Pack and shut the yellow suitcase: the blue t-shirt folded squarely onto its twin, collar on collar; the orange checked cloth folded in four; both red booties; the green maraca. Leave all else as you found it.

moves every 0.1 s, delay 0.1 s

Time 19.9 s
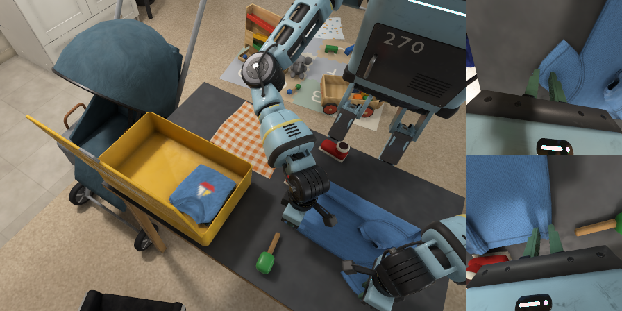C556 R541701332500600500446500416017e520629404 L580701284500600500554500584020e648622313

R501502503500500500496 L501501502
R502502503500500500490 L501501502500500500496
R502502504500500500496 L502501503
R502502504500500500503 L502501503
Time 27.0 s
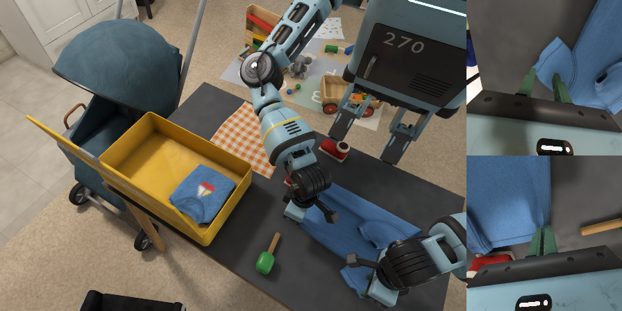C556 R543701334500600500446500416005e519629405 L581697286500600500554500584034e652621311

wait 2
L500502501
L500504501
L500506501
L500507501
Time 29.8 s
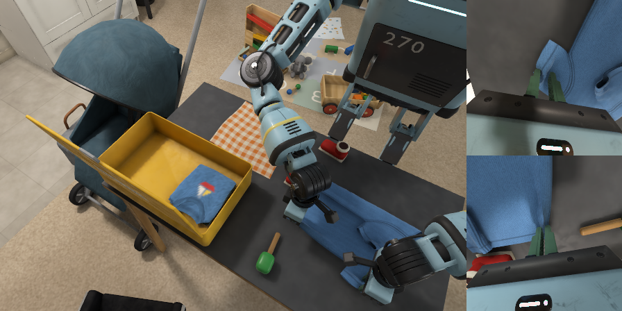C556 R543701334500600500446500416005e519629405 L582701288499600500554500584017e652623312

L501502501500500499495
L502502502
L502502502500500500494
L501502501500500500494
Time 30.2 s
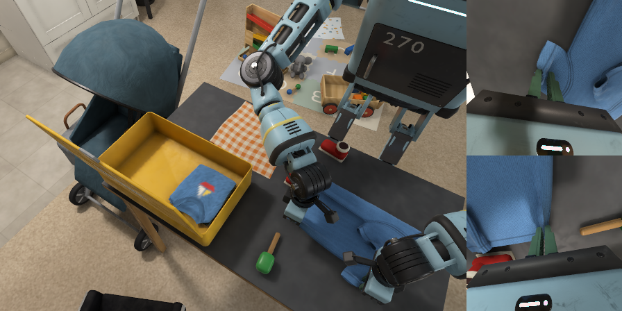C556 R543701334500600500446500416005e519629405 L582701289500600500554500584006e652623312

hold
hold
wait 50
R500500501498500501500 L502495502499500501500
R500497502497500502500 L503488504497500502500
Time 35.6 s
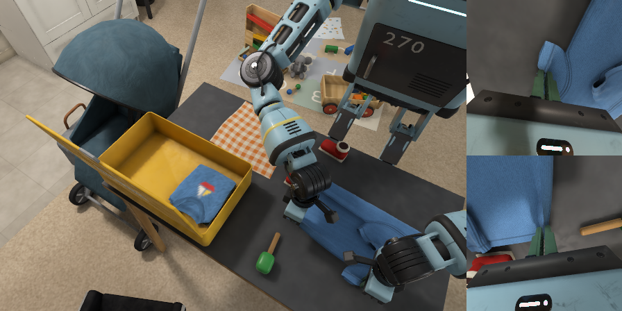C556 R543701334500600500446500416005e519629405 L582701289500600499555501584005e652623312

R501495503497500503500 L503485505495500503500
R502495502496500503500 L503485506495500503500
R502496503496500502500 L505486507496500503500
R501496503496500502500 L505487508496500503500
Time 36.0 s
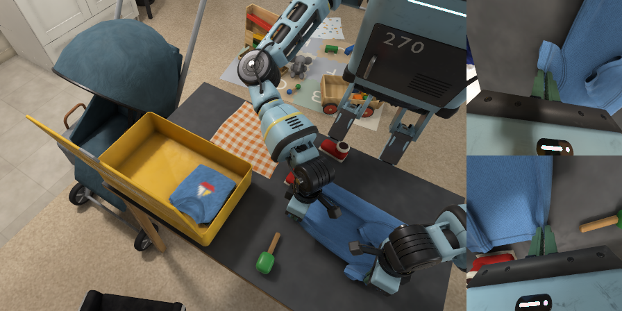C556 R543699335496600495446494416005e517630408 L583695291496600493554508584005e659622309

R502496503497500502500 L506488509496500503500
R503496504497500502500 L507489510496500502500
R503496504496500502500 L507490510495500502500
R502497504496500502500e495498505 L507490511495500503500
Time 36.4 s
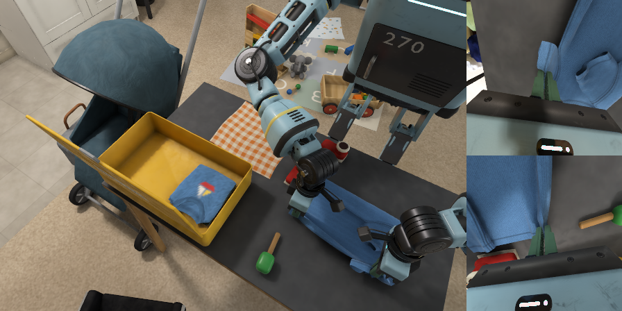C556 R544697336493599490446488417005e515630410 L586690294491599487554516583005e667621307

R503497504497500502500 L508491512496500503500
R503497504496500502500 L508492513496500503500
R503498505496500502500 L509494513496500502500
R503498504497500502500 L509495513496500502500
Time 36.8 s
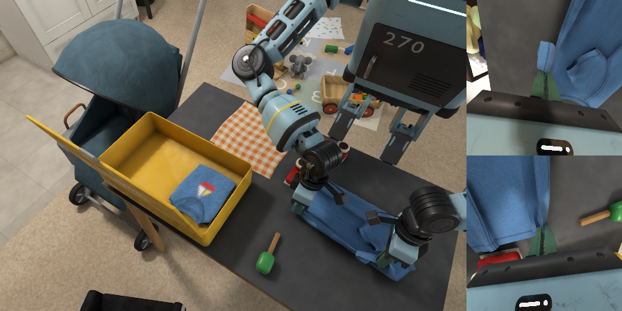C556 R545696338490598484447481417005e513629413 L589686300487597480553524581005e673621306

R503498504497500502500 L508497514496500503500
R503498505496500502500 L509498514495500503500
R503499505496500503500 L509499513495500503500
R503499504496500503500 L509500513496500503500
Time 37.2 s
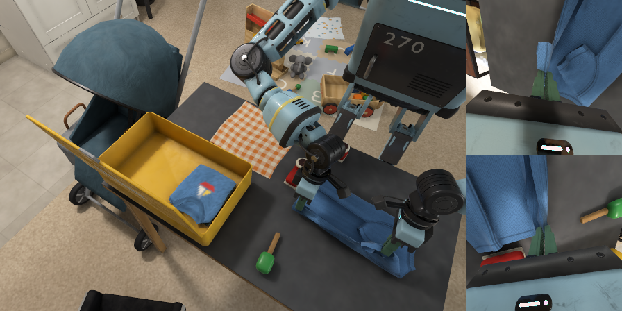C556 R546695340487597479447475419005e512630416 L593684305483595474552532579005e678621307

R503500504497500502500 L509502513496499502500
R503501504497500502500 L508503513495500502500
R503501504496500502500 L508505512495500503500
R503501504496500502500 L508505511496500503500
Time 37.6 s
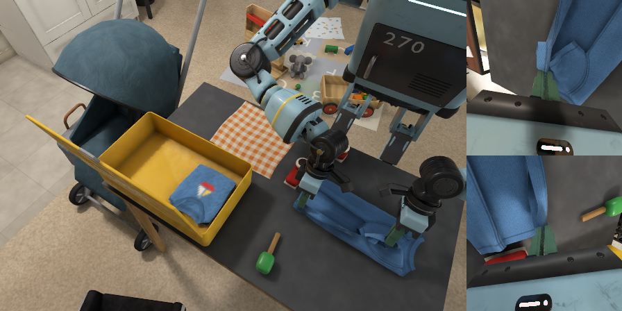C556 R548695342483595474449469420005e512631417 L597684311479592467550539577004e683624308

R503501504496500502500 L507506511496500503500
R502502504497500502500 L506508511495500503500
R502503503497500502500 L506509509495500503500
R502503502496500503500 L506510508496500502500
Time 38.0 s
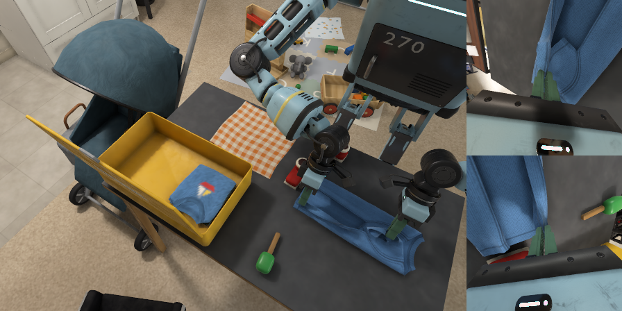C556 R549695343480593468450463422005e512632420 L600687316475588461548547574004e686627310

R502503502496500502500 L504510507496500502500e498498498
R501502502497500502500 L501509507496500503500e486480486
R501502502498500502500 L500508505497500503500e473464477
R501503501497500502500 L502509504497500502500e462456476
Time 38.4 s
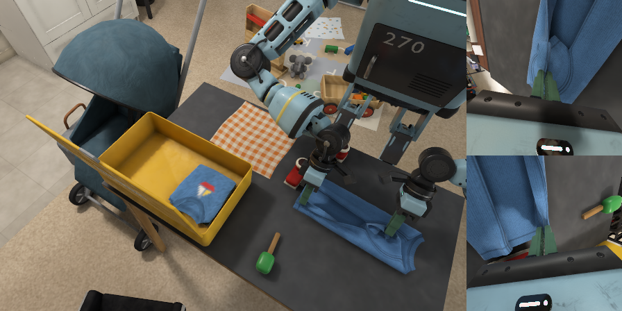C556 R549696344477590464451457424005e512634421 L602691319471585456546553571004e684625309

R501504501497500501500 L503510503497500501500e452454481
R500502501498500501500 L503506500498500501500e461465489
L503502498499500500500e482483496
hold
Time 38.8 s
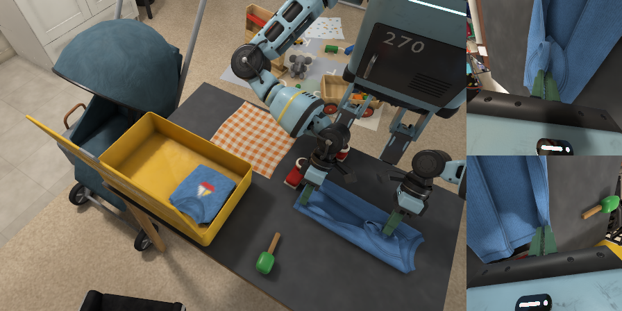C556 R550697345475588461452453426005e513635423 L603694320468582452544558569004e667607301

hold
L500501501
R500500500
hold
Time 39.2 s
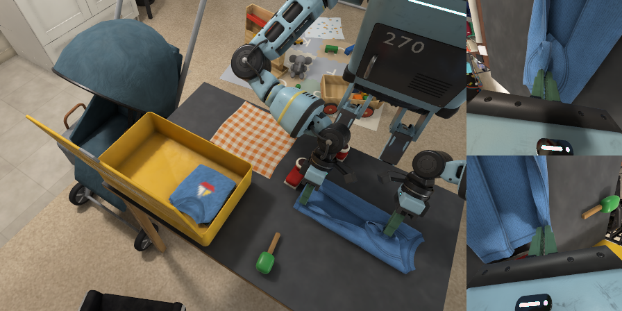C556 R550698345474588461452453426005e513635423 L604695320469582452545557569004e666606301

hold
R502500502501500499500 L500500500501500499500
R503500504502500499513 L500500501502500499514
R502500504503500499500 L500500500503500499500
R501499502503500498500 L500500500503500498500
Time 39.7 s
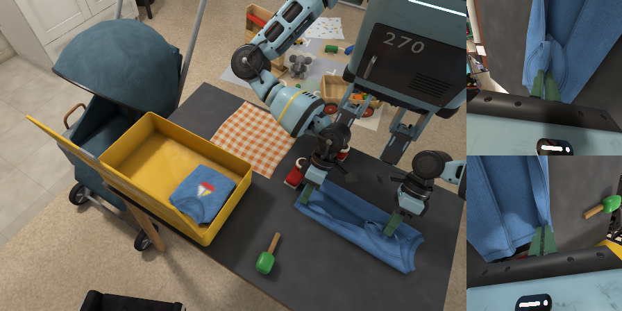C556 R550697346475589462452454425006e513635423 L604695320469583453545556569013e666606301

R500499500503500498500 L500499500504500497500
R500500501503500498500 L500500501504500497500
R502501503503500498500 L502501502505499497500
R503502505503500498500 L503502505506500497500
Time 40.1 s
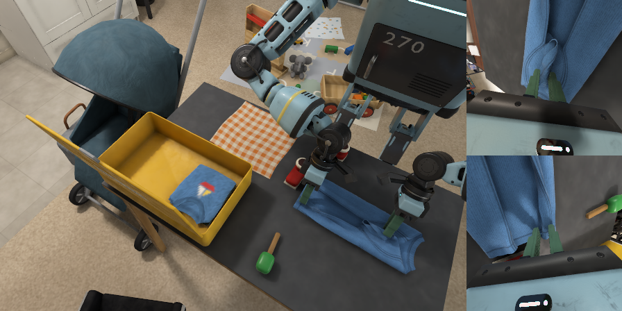C556 R551697346478591466451459423018e513634422 L604695320473586458547550572018e666604301

R504502506504500497500 L504502506506500496500
R504502508506500497500 L505503508507500495500
R505502509506500497500 L506503509508500495500
R506501509506500496500 L507502511508500495500
